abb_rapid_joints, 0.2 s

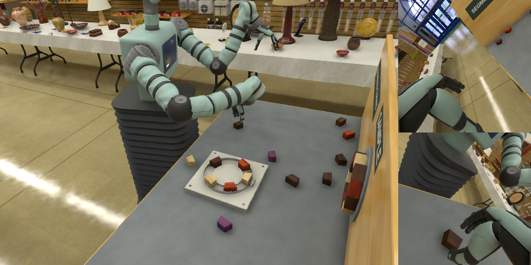R joints 57 55 -52 93 139 -98 -48, 433 -171 61, 1 1 -100, -52 86 0, 42, tips 12 12 104, 17 66 105, 3 67 105. L joints 65 -15 32 112 43 -163 48, 520 210 238, 0 0 -100, -100 0 0, 81, tips 13 10 103, 18 -89 104, 3 -90 105. Torso joints 284. Base. Camera 552 -1176 676, -24 79 -56, 97 24 -8
T_ROB_R: MoveAbsJ [57.1,54.8,-51.8,93.4,139.4,-98.1,-48.5], vmax, fine, tool0;
T_ROB_R: g_MoveTo 41.9;
T_ROB_R: Set_thumb [12.2,12.1,104.3];
T_ROB_R: Set_index [17.4,66.4,105.4];
T_ROB_R: Set_middle [3.2,66.6,105.1];
T_ROB_L: MoveAbsJ [64.6,-14.9,32.3,112.2,43.3,-163.0,48.1], vmax, fine, tool0;
T_ROB_L: g_MoveTo 80.6;
T_ROB_L: Set_thumb [12.8,10.3,103.3];
T_ROB_L: Set_index [17.8,-89.0,104.3];
T_ROB_L: Set_middle [3.5,-89.5,105.2];
Set_torso [283.6];
Set_base [0.0,0.0,0.0];

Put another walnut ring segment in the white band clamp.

T_ROB_R: MoveAbsJ [59.0,51.0,-54.0,90.2,141.1,-103.0,-51.7], vmax, fine, tool0;
T_ROB_R: g_MoveTo 41.8;
T_ROB_R: Set_thumb [12.2,11.8,104.3];
T_ROB_R: Set_index [17.3,66.6,105.4];
T_ROB_R: Set_middle [3.2,66.7,105.1];
T_ROB_L: MoveAbsJ [64.7,-15.0,32.4,112.2,43.3,-163.0,48.1], vmax, fine, tool0;
Set_base [0.1,-0.2,0.0];
